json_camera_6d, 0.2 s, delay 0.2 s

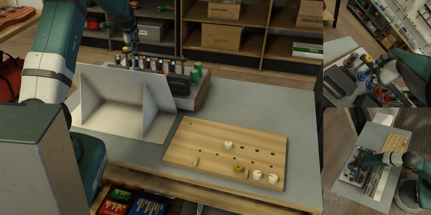R -121 -237 1310, 3 81 59, 21 -58 79, 28, tips 15 25 124, 24 68 125, 6 68 125. Base. Camera 767, -3 -81 -59
{"arm": {"position": [-0.121, -0.237, 1.310], "rotation": [-0.977, -0.097, 0.192, 0.212, -0.580, 0.787], "gripper": 0.028, "thumb": [0.015, 0.025, 0.124], "index": [0.024, 0.068, 0.125], "middle": [0.006, 0.068, 0.125]}, "base": [0.000, 0.000, 0.000]}

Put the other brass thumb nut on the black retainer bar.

{"arm": {"position": [-0.114, -0.245, 1.289], "rotation": [-0.976, -0.094, 0.198, 0.216, -0.579, 0.786], "gripper": 0.036, "thumb": [0.015, 0.021, 0.124], "index": [0.024, 0.072, 0.125], "middle": [0.006, 0.072, 0.125]}, "base": [0.000, 0.000, -0.001]}
